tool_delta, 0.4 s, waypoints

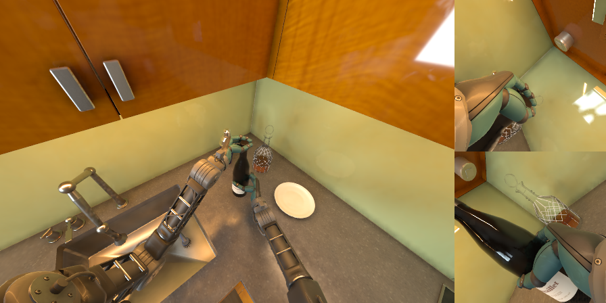R 62 618 448, -81 0 58, 58 0 81, 79, tips 15 5 124, 21 103 125, 4 94 126, -13 96 122. L 88 396 447, 94 16 29, 29 2 -96, 0, tips 15 -42 122, 24 -56 123, 5 -58 124, -10 -46 59. Base. Camera 741, 0 70 72, 100 0 0

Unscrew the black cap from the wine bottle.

R500501499499499500485t503544491i499476504m500486499r500495500 L500494500534499493501t505470484i497510496m500513493r500502500 B500500500
